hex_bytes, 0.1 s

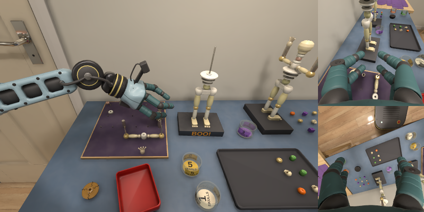R 375 105 127, 0 100 0, -94 0 34, 112, tips 19 -66 131, 19 66 131, -19 66 131, -19 -66 131. L 16 280 370, 83 54 16, 19 0 -98, 27, tips 19 22 131, 19 -21 131, -19 -21 131, -19 21 131. Base. Head 20 37. Camera 403, 0 61 80, 100 0 0

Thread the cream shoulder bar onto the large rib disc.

80080080080080080000080080080080080080080080080080080080072C82A7BA8098147FFC318008008008007EB8078007F981080080C810800800800800800
